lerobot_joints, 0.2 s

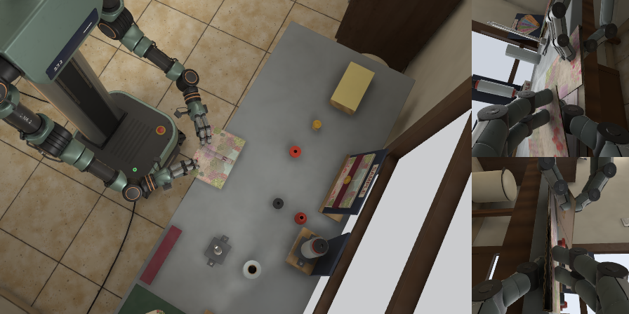R joints 3 0 52 110 -57 -129, 500 -53 762, 60 79 -7, 5 6 100, 0, tips 0 -8 145, 12 8 146, -12 9 146. L joints -9 -5 75 98 -43 -100, 492 40 790, 71 -68 -16, -30 -9 -95, 0, tips 0 9 146, 12 -5 147, -12 -7 146. Torso joints 754. Base. Camera 814 -322 2189, -13 25 -96, 87 49 1
{"right_j1.pos": 2.8, "right_j2.pos": 0.1, "right_j3.pos": 52.4, "right_j4.pos": 109.8, "right_j5.pos": -57.5, "right_j6.pos": -129.0, "right_grip.pos": 0, "right_thumb_x.pos": 0.0, "right_thumb_y.pos": -8.2, "right_thumb_z.pos": 144.7, "right_index_x.pos": 11.5, "right_index_y.pos": 8.2, "right_index_z.pos": 146.4, "right_middle_x.pos": -11.5, "right_middle_y.pos": 9.2, "right_middle_z.pos": 146.0, "left_j1.pos": -9.1, "left_j2.pos": -5.0, "left_j3.pos": 74.9, "left_j4.pos": 97.8, "left_j5.pos": -43.2, "left_j6.pos": -100.2, "left_grip.pos": 0, "left_thumb_x.pos": 0.0, "left_thumb_y.pos": 8.6, "left_thumb_z.pos": 145.7, "left_index_x.pos": 11.5, "left_index_y.pos": -5.0, "left_index_z.pos": 146.6, "left_middle_x.pos": -11.5, "left_middle_y.pos": -6.9, "left_middle_z.pos": 146.3, "t1.pos": 754.3, "forward.pos": 0.0, "left.pos": 0.0, "turn_left.pos": 0.0}

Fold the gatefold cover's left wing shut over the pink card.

{"right_j1.pos": 2.8, "right_j2.pos": 0.2, "right_j3.pos": 52.5, "right_j4.pos": 109.7, "right_j5.pos": -57.4, "right_j6.pos": -129.0, "right_grip.pos": 0, "right_thumb_x.pos": 0.0, "right_thumb_y.pos": 18.0, "right_thumb_z.pos": 128.1, "right_index_x.pos": 11.5, "right_index_y.pos": -12.3, "right_index_z.pos": 136.1, "right_middle_x.pos": -11.5, "right_middle_y.pos": -11.4, "right_middle_z.pos": 136.2, "left_j1.pos": -9.9, "left_j2.pos": -3.9, "left_j3.pos": 78.5, "left_j4.pos": 89.4, "left_j5.pos": -43.5, "left_j6.pos": -88.6, "left_grip.pos": 0, "left_thumb_x.pos": 0.0, "left_thumb_y.pos": 10.8, "left_thumb_z.pos": 145.3, "left_index_x.pos": 11.5, "left_index_y.pos": -7.0, "left_index_z.pos": 146.2, "left_middle_x.pos": -11.5, "left_middle_y.pos": -8.5, "left_middle_z.pos": 145.9, "t1.pos": 754.3, "forward.pos": 0.2, "left.pos": -0.3, "turn_left.pos": 0.0}
